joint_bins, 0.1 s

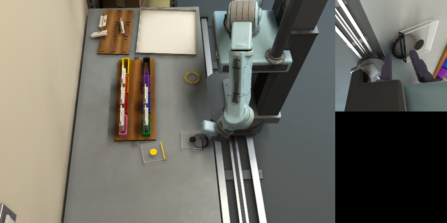R joints -71 54 13 85 -61 56 9, 250 578 24, 38 -2 -93, 92 -4 38, 37. Torso joints 493. Base. Camera 440 1237 1281, -2 -53 -85, -100 3 0

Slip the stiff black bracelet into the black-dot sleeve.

128 128 128 128 128 128 128 173 128 128 128 128
